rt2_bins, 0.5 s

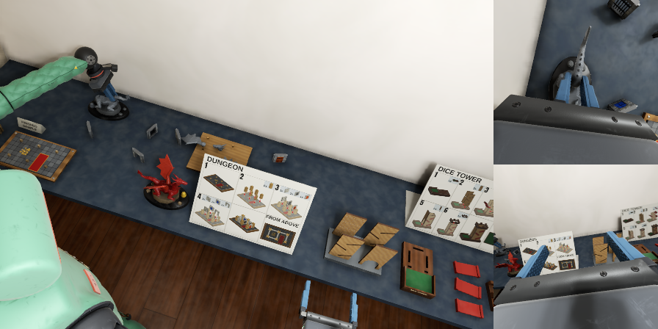R 562 -479 1221, 87 49 -7, 49 -87 4, 110. L 704 719 900, 22 -34 -91, -85 -53 0, 19. Base. Camera 100 -441 2187, 49 32 -81, 68 -72 13

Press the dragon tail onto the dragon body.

0 128 128 128 128 128 128 0 128 128 121 128 128 128 255 128 128 128
